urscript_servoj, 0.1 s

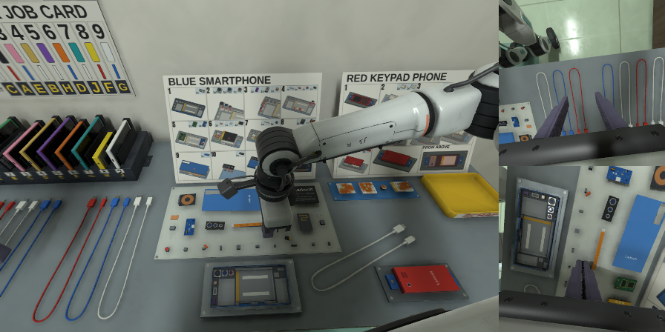R joints 90 36 -108 115 -98 74 -1, 381 -128 29, 1 0 -100, 99 -14 1, 3. L joints 119 73 -114 113 99 -90 26, 397 365 166, 0 0 -100, 20 98 0, 60. Torso joints 355. Base. Camera 147 -21 521, 66 -18 -73, -26 -97 0
servoj([1.5763, 0.6286, -1.8771, 2.0148, -1.7059, 1.2982, -0.0240]) # right
rq_move(248) # right
servoj([2.0705, 1.2781, -1.9905, 1.9660, 1.7245, -1.5754, 0.4593]) # left
rq_move(136) # left
set_torso([0.355])
set_base([0.000, 0.000, 0.0000])

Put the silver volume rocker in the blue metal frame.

servoj([1.5815, 0.5877, -1.8610, 2.1010, -1.7150, 1.3249, 0.1192]) # right
